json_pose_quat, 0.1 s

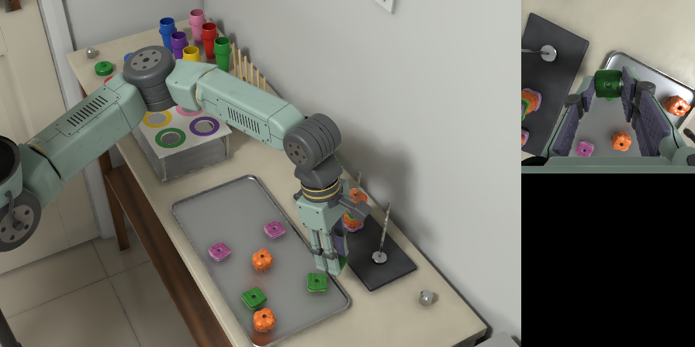R 765 -172 102, 15 -19 -97, -80 -60 0, 34. Base. Camera 421 -857 1049, 21 68 -70, 95 -30 -1
{"arm": {"position": [0.765, -0.172, 0.102], "rotation": [0.054, 0.888, -0.443, 0.110], "gripper": 0.034}, "base": [0.000, 0.000, 0.000]}

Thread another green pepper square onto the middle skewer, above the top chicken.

{"arm": {"position": [0.781, -0.145, 0.128], "rotation": [0.038, 0.941, -0.315, 0.116], "gripper": 0.031}}
